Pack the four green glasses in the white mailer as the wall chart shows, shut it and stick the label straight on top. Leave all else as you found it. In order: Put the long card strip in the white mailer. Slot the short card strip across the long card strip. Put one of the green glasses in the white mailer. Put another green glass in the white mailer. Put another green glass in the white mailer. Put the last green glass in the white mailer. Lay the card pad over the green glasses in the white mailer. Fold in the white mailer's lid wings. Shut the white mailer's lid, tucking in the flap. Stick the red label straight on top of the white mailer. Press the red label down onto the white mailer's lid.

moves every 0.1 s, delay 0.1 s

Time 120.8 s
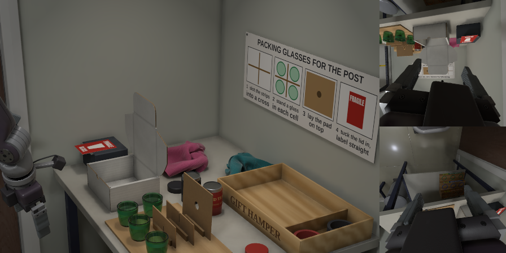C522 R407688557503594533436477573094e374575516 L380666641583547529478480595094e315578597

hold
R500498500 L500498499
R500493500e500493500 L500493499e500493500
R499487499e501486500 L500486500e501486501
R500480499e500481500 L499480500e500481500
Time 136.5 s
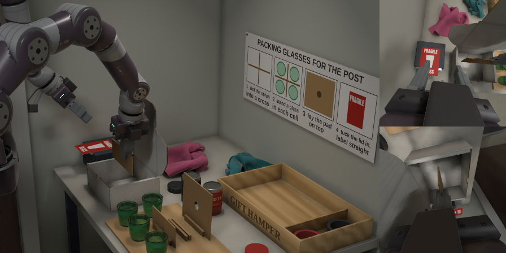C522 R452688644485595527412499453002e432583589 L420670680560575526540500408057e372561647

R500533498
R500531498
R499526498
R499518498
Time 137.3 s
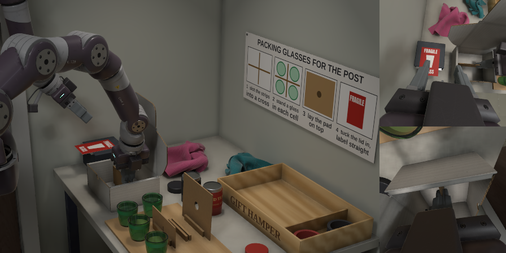C522 R452708644486595528411501454002e435599592 L420670680560575526540500408057e372561647

hold
hold
hold
hold
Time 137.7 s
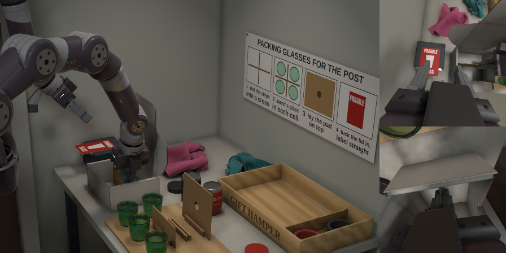C522 R452708644486595528411500454006e435599592 L420670680560575526540500408057e372561647

hold
hold
R500499499501500500510
hold
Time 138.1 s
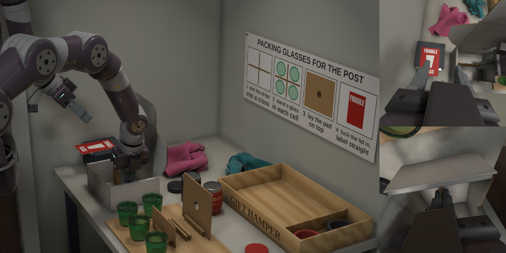C522 R452708644486595528411501453010e435599592 L420670680560575526540500408057e372561647

R500498498500500500500
hold
hold
hold
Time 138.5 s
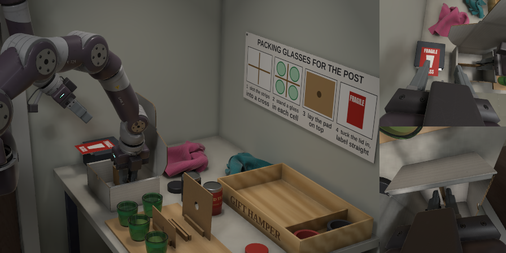C522 R452708644486595528411501454016e435599592 L420670680560575526540500408057e372561647

hold
hold
hold
R499487499
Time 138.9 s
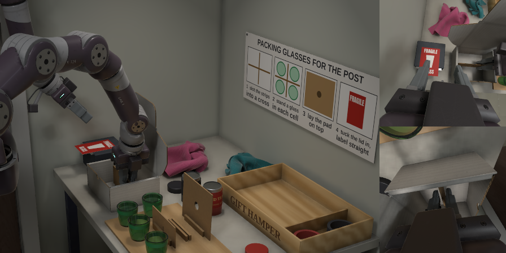C522 R452708644486595528411501454016e435599592 L420670680560575526540500408057e372561647

R500474497500500500504
R504465489496500498500
R510462478491500495500
R519476460484500492500
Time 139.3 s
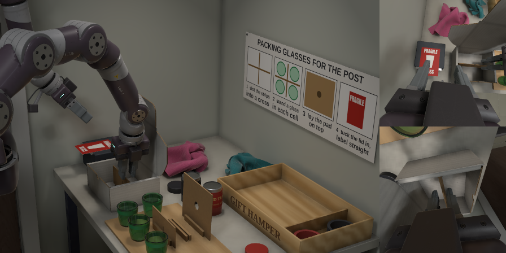C522 R454696641488596524411501454020e433586589 L420670680560575526540500408057e372561647

R528493443478500489500
R533501436475500487500
R534503435475500487500
R533505437479500488500
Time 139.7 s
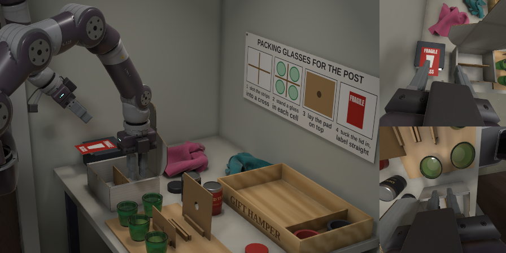C522 R464693620502600497411500454020e435582587 L420670680560575526540500408057e372561647

R530506442484500491500
R522506455490500495500
R514506470
R507504483
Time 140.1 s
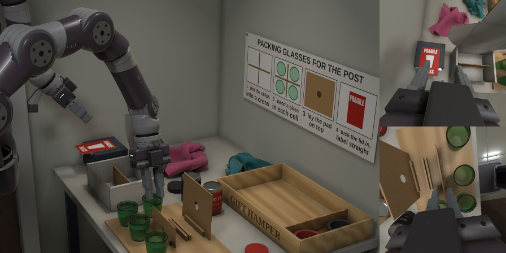C522 R476696595513596474411500454020e441584581 L420670680560575526540500408057e372561647

R502501494499500499500
hold
hold
R500508498
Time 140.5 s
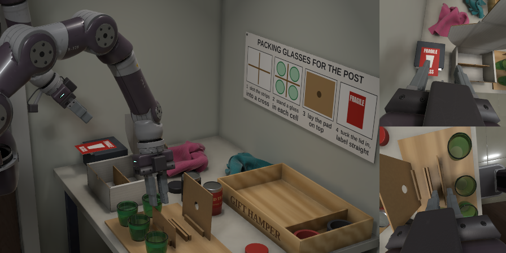C522 R478697593514595473411500454020e442585581 L420670680560575526540500408057e372561647

R500517498
R500520498
R500517498
R500510499
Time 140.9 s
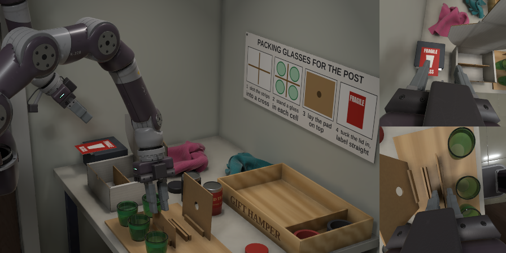C522 R478703592514595472411500454020e443590582 L420670680560575526540500408057e372561647

R499503499
hold
R499499499500501500480
R500499499
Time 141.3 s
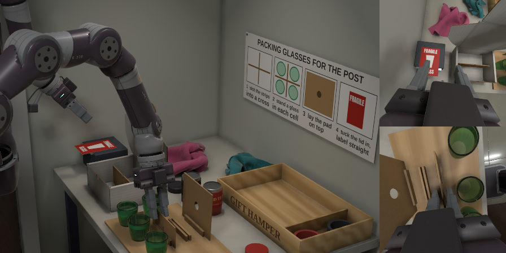C522 R478706592514595473411500454020e443592582 L420670680560575526540500408057e372561647

hold
hold
hold
hold
R499488499
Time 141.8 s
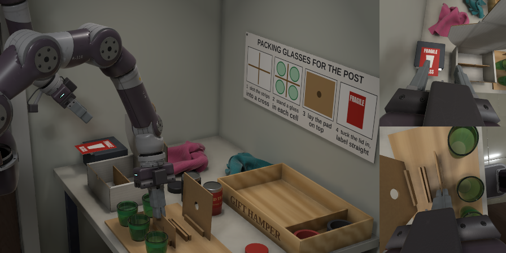C522 R478706592514595472411500455002e443592582 L420670680560575526540500408057e372561647

R499475499
R499464499500499500500
R497458502500497500500
R485465515500485500500
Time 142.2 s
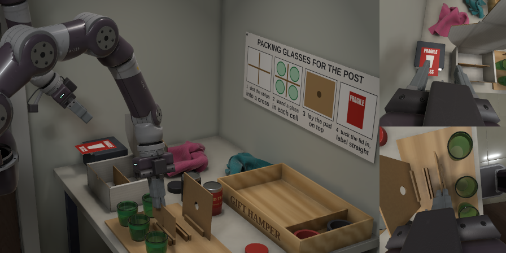C522 R478694592515595473411500453002e440580580 L420670680560575526540500408057e372561647

R472475530499471500500
R465487539499463500500
R462495543500460501500
R461499544500459501500
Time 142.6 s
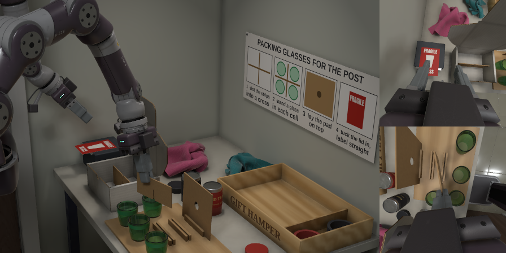C522 R466685606526595481440500420002e426573585 L420670680560575526540500408057e372561647

R461500544501459501500
R463501544501459501500
R467502545501460501500
R473504545501463501500
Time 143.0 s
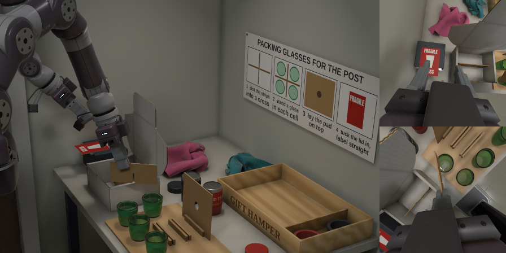C522 R450685627531595499498500400002e415574592 L420670680560575526540500408057e372561647

R479505543501467500500
R486504533501474500500
R491503523501482500500
R496501511501490500500
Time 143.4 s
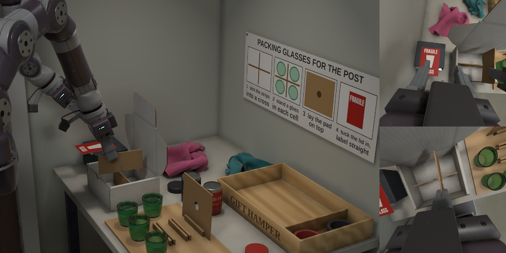C522 R442687644529595513541500409002e412577596 L420670680560575526540500408057e372561647

hold
R500499499
hold
hold
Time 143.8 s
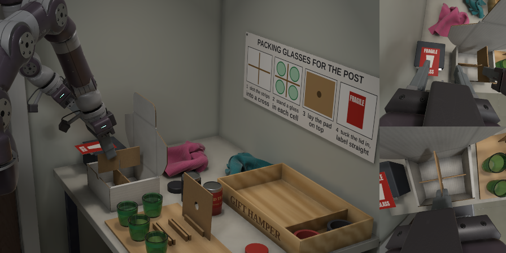C522 R442687646528595515546500411002e412578596 L420670680560575526540500408057e372561647

R499499499
R501503500
R505511501500501500500
R506516502
R504516501
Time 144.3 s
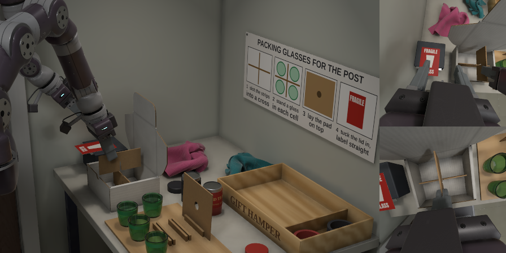C522 R443691646528595514545500411002e414582598 L420670680560575526540500408057e372561647

R501514499
R500513499
R500512498
R500512498
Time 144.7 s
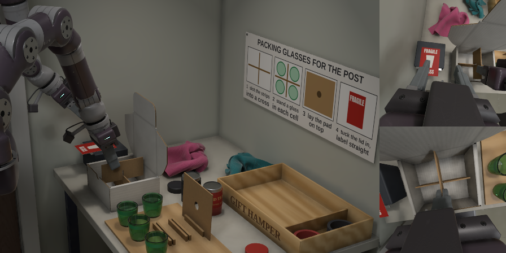C522 R444698647528595514546500411002e415587600 L420670680560575526540500408057e372561647

R500513499
R500513500
R499514499
R499513499
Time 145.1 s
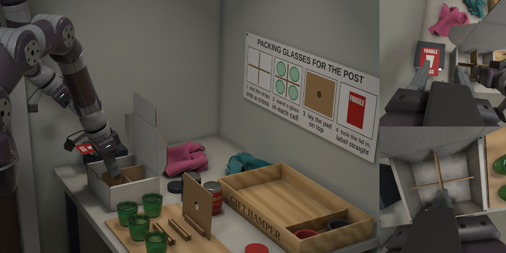C522 R444704647528595514545500411002e415593601 L420670680560575526540500408057e372561647

R499510498500500500516
R500504499
hold
hold
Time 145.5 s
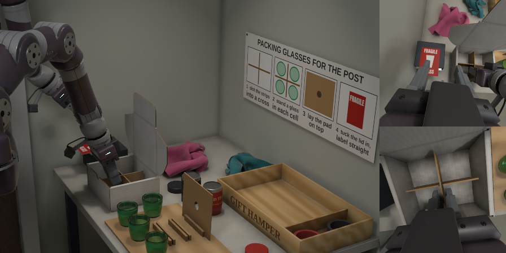C522 R444708647528595514545500411018e415595602 L420670680560575526540500408057e372561647

hold
hold
R499488498
R500476498
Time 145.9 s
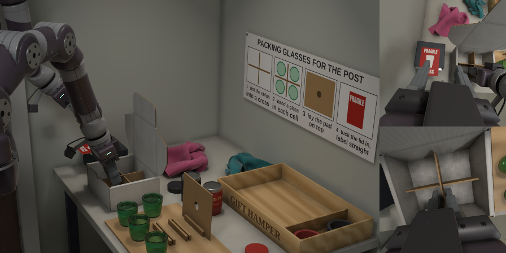C522 R444707647528595514545500411018e415593601 L420670680560575526540500408057e372561647

R502465495501501500500
R506461489500502500504
R520474471500507499500
R534490454500511499500e521482481 Le500500499
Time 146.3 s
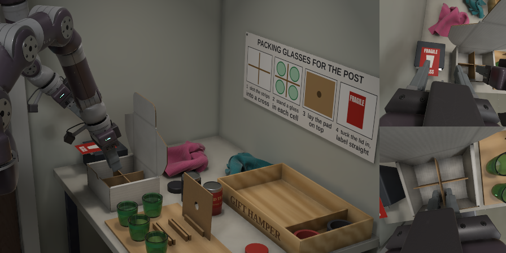C522 R447692644529595514543501410022e417581595 L420670680560575526540500408057e372561647

R540498446500513500500
R541502445500514500500
R538506449500513499500
R533507454500512499500
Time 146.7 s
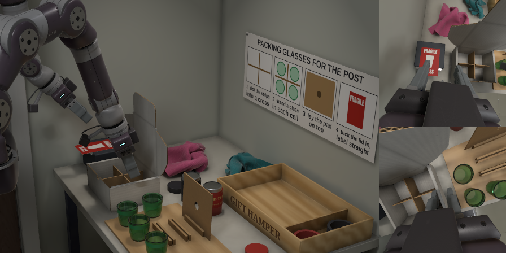C522 R462692623531595510527501404022e425578588 L420670680560575526540500408057e372561647

R525507464500509499500
R516506476500506499500
R508504487499504499500
hold
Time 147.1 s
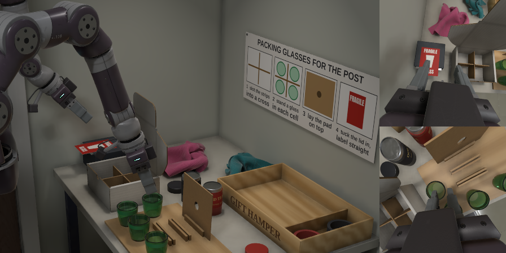C522 R473696607533594506513501401022e432580579 L420670680560575526540500408057e372561647

hold
hold
R501507501
R503515502
